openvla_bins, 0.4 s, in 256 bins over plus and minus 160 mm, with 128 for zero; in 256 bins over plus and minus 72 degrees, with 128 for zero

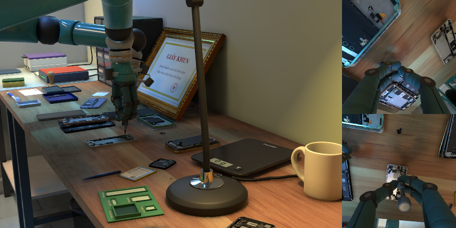R -128 2 1288, 4 97 25, 60 18 -78, 4, tips 0 -10 145, 12 10 146, -12 12 146. L -152 6 1442, -17 98 1, -34 -5 -94, 0, tips 0 6 145, 12 -4 146, -12 -3 146. Base. Camera 391, -2 -97 -25

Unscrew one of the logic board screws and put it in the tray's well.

128 134 130 128 131 129 0 128 124 131 128 132 130 128 131 130 128 128 128 128 128 128 0 128 128 128 128 128 128 128 128 128 128 128 128
